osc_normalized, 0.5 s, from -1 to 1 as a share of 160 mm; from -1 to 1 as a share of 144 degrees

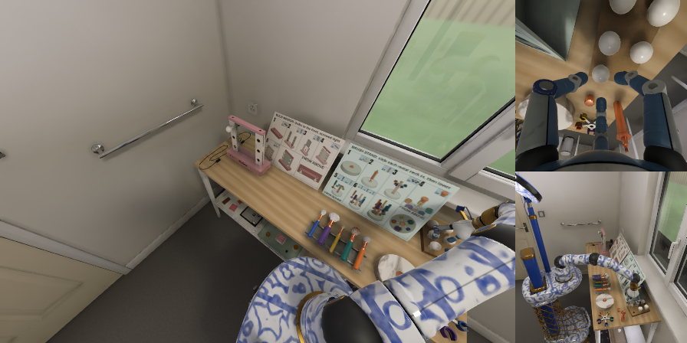R 507 -436 95, -1 0 -100, -37 -93 0, 46, tips 0 -31 147, 27 15 147, -27 16 146. Base. Head 22 50. Camera 11 180 809, 60 24 -76, 38 -93 0

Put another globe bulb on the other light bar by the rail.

[0.001, 0.000, -0.142, 0.005, -0.010, 0.000, 0.36, 0.000, 0.000, 0.000, 0.000, 0.000, 0.000, 0.000, 0.000, 0.000, 0.000, 0.000, 0.000, 0.000, 0.000]
